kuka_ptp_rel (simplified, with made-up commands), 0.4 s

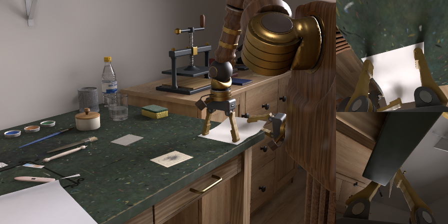R joints 22 4 131 80 -50 2 -37, 533 115 778, 71 70 0, -20 20 96, 1. L joints 126 -8 -9 109 37 -19 -79, 430 251 773, 0 0 -100, 71 70 0, 100. Torso joints 330. Camera -722 514 1176, 96 -8 -26, -9 -100 -3

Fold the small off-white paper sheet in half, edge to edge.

R: PTP_REL {A1 7.32, A2 4.76, A3 -11.23, A4 4.44, A5 -2.55, A6 10.00, A7 -11.09}
R: GRIP(0.5)
L: PTP_REL {A1 -0.04, A2 0.03, A3 0.01, A4 -0.01, A5 0.01, A6 0.05, A7 -0.02}
